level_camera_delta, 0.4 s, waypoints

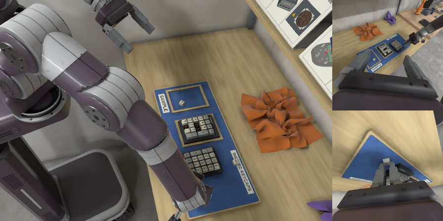R 88 793 323, 17 89 42, -92 -1 39, 15. L -76 517 656, 71 53 -46, -54 -1 -84, 94. Base. Camera 1678, 0 79 61, 100 0 0

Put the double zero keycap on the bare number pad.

R497452574500538500496 L500500500 B500500500
